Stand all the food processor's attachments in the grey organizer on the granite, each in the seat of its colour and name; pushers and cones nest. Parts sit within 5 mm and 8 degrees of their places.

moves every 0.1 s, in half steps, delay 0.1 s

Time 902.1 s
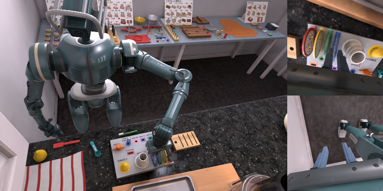C547 R360834421523596516583472548040e359707407 L539699336501600500404501471013e564631405

L500464500
hold
hold
hold
L472502496500490500540
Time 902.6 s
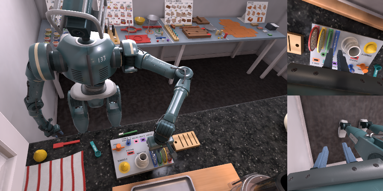C547 R360834421523596516583472548040e359707407 L539693336501600500404501471013e564629406

L442502492500478500540e481492473
L417500486500472500540e471488461
L405500484500470502540
L397504484500472502540
L395506486502472500540
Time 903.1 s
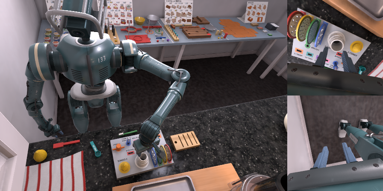C547 R360834421523596516583472548040e359707407 L518693332500600500414500449049e557628396

L395506486502472500500
L399510485500470502500
L415516488500470502500
L433520490500474500500
L462514494500484500500
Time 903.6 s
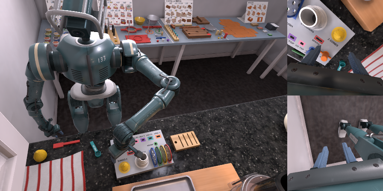C547 R360834421523596516583472548040e359707407 L496696329500600500428500430080e546629385

L486506497
hold
hold
B499500497
B498498489
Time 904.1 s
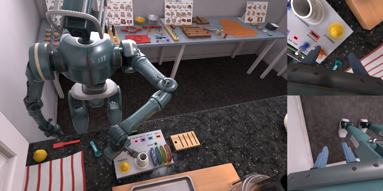C547 R360834421523596516583472548040e359707407 L493697328500600500432500427080e542630383

B497496476
B496494462
B494492451
B492491441
B491490433
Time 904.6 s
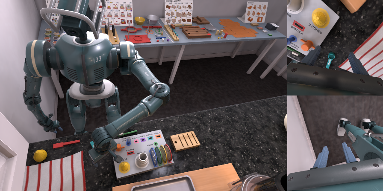C547 R355834433525596513589472537040e353707416 L475697324500600500423500436080e533630374

B491489427
B491488423
B490488421
B490488422
B490488425
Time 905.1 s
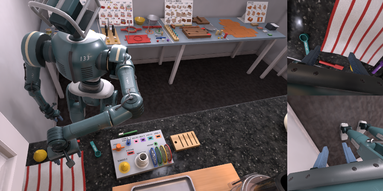C547 R348834460527596505595472511040e342707444 L434697323500600500409500460080e504630355

B491489430
B492490437
B493492446
B495494457
B496495469
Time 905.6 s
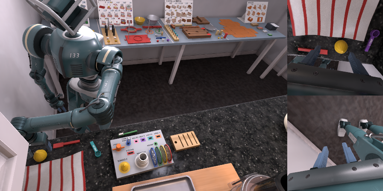C547 R349834484528596499595472489040e339707471 L400697331500600500402500482080e474630345

B498497482
hold
hold
hold
hold
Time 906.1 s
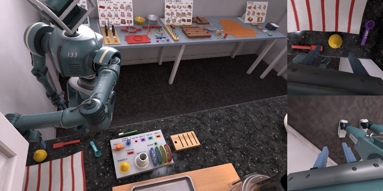C547 R350834489528596498595472485040e339707478 L394697333500600500401500486080e467630344

hold
L500512498
L501526496500498500500
L499530496
L498526500
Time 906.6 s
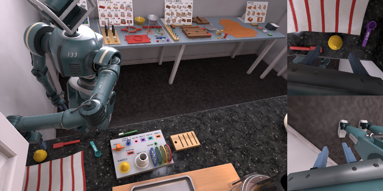C547 R350834489528596498595472485040e339707478 L394701332500600500401500485080e467631344

L500516502
hold
hold
hold
L500524498
L501548496
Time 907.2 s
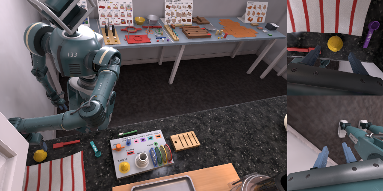C547 R350834489528596498595472485040e339707478 L394703332500600500401500485080e466633344

L500564498
L498560500
L500550500
L500536500
L500520500
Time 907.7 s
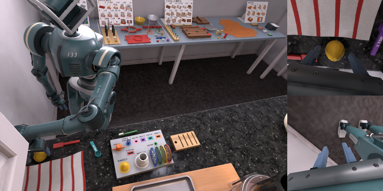C547 R350834489528596498595472485040e339707478 L394717332500600500401500485080e464640344

hold
hold
L500498500500500500470
hold
L500500500
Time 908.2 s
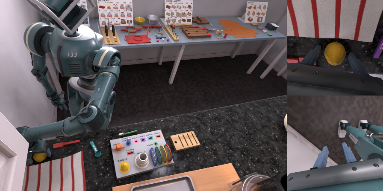C547 R350834489528596498595472485040e339707478 L394720332500600500401500485075e464642344

hold
hold
hold
hold
L500500500500500500493
L500500500500500500504
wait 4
L500480500
L502458500
